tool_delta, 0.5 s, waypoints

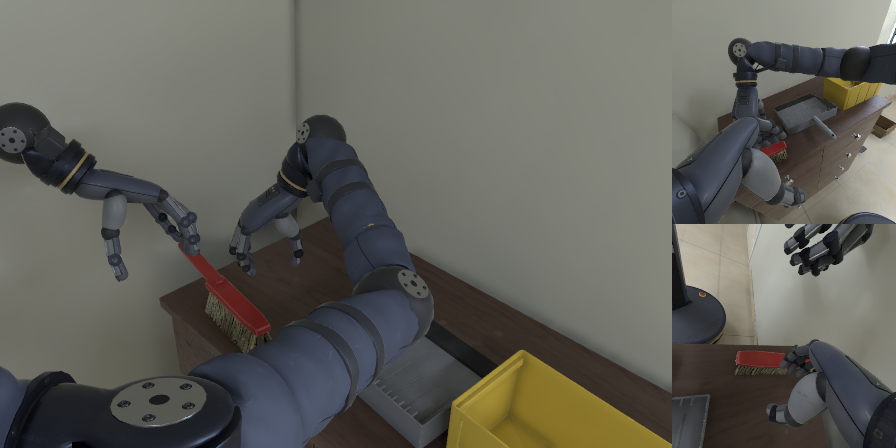R -89 568 792, 12 99 3, -98 13 -14, 56, tips 15 11 124, 21 82 125, 4 82 125, -13 83 122, -28 85 109. L -224 460 649, 28 89 -36, -83 4 -56, 80, tips 15 1 124, 21 -94 126, 4 -94 125, -13 -95 122, -27 -92 108. Camera 694, 1 53 85, 100 -2 0

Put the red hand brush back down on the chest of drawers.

R480573503480475439499t500500500i500500500m500500500r500500500l500500500 L500500500500500500499t500499500i500500500m500500500r500500500l499497498
